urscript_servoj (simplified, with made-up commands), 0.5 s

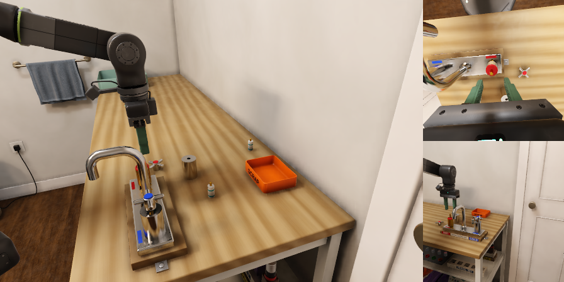R joints 37 32 75 0 72 3, 436 -362 969, 1 0 -100, 64 77 0, 47. Torso joints 378. Camera 23 -834 1262, 76 49 -44, 52 -85 -5
servoj([0.6414, 0.5610, 1.3140, 0.0017, 1.2588, 0.0530])
rq_move(146)
set_torso([0.378])

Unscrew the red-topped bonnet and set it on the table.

servoj([0.6460, 0.5974, 1.4201, -0.0036, 1.1230, 0.8085])
